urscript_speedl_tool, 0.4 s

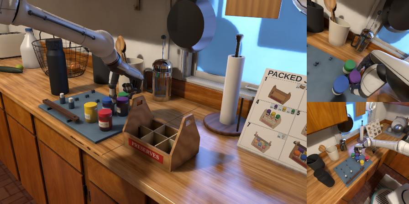R -121 400 1011, -11 99 12, 72 0 70, 37, tips 21 26 177, 22 107 178, 9 62 105, -14 58 93, -30 55 85. Base. Camera 495, 1 38 92, 100 -2 0

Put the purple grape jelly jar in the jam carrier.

speedl(in_tool([-0.003, -0.001, 0.011, -0.01, -0.01, -0.01]), a=5)
rq_move(185)
set_thumb([0.000, 0.000, 0.000])
set_index([0.000, 0.000, 0.000])
set_middle([0.000, 0.000, 0.000])
set_ring([0.000, 0.000, 0.000])
set_little([0.000, 0.000, 0.000])
set_base([0.000, 0.000, 0.000])
